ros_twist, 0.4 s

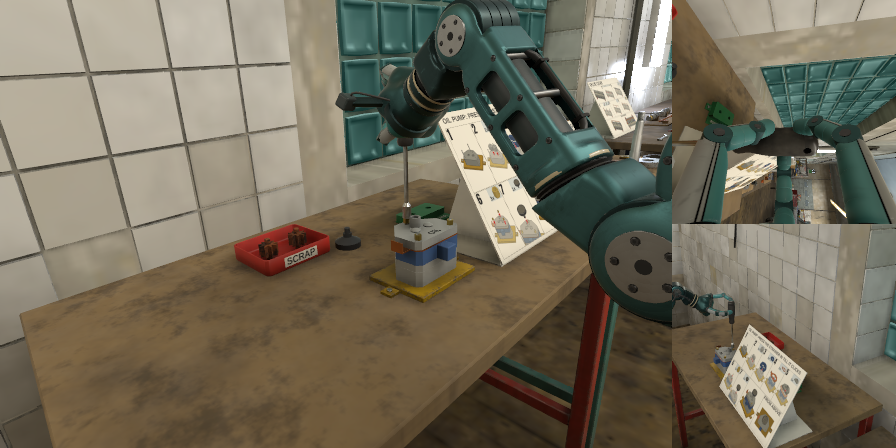R 590 -113 294, 84 -53 -10, -24 -52 82, 31, tips 0 -21 150, 18 11 150, -26 15 150. Base. Camera 83 351 346, 79 -51 -34, -56 -82 -8

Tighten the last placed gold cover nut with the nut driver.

twist: {linear: {x: -0.013, y: 0.001, z: 0.001}, angular: {x: 0.01, y: 0.02, z: 1.56}}
gripper: {position: 0.016}
thumb: {thumb_x: 0.000, thumb_y: 0.000, thumb_z: 0.000}
index: {index_x: 0.000, index_y: 0.000, index_z: 0.000}
middle: {middle_x: 0.000, middle_y: 0.000, middle_z: 0.000}
cmd_vel: {linear: {x: 0.000, y: 0.000}, angular: {z: 0.000}}
